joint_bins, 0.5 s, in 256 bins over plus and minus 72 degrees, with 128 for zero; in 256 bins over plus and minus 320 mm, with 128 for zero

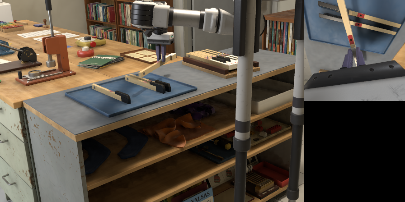R joints -55 98 93 108 84 84 12, 722 12 113, 1 0 -100, 90 44 1, 12. Torso joints 639. Camera -723 1135 573, 76 -56 -34, -61 -79 -5

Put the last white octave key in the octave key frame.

158 125 126 126 130 132 188 0 128
